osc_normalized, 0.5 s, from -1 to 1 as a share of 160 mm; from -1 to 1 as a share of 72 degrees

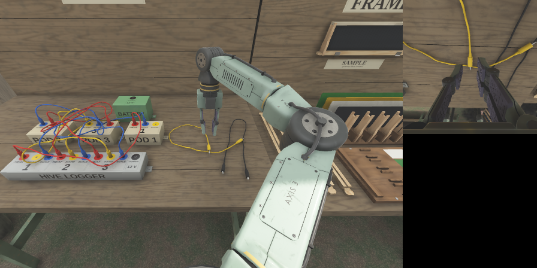R 765 -29 86, -17 -1 -98, 4 -100 0, 26. Base. Head 0 40. Camera 241 0 502, 77 0 -64, 0 -100 0

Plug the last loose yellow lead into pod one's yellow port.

[-0.040, -0.006, -0.375, 0.000, 0.000, 0.000, 0.56, 0.000, 0.000, 0.000, 0.000, 0.000]
